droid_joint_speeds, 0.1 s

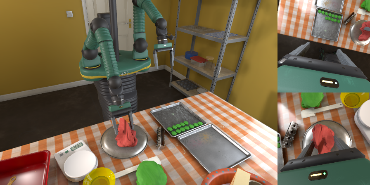R joints -8 43 -4 105 7 5 -1, 606 -166 842, 44 0 -90, -1 -100 0, 80. L joints -4 -16 -8 135 -1 44 -4, 373 223 1060, 29 0 -96, 0 -100 0, 110. Torso joints 622. Base. Camera 1256 -396 1484, -77 38 -51, 43 90 0

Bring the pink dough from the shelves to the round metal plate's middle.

[-0.01, -0.41, -0.02, 0.16, -0.02, 0.28, -0.01, 0.00, 0.00, 0.01, 0.00, -0.01, 0.00, 0.00, 0.00, 0.00, 0.000, 0.000, 0.000, 0.00]
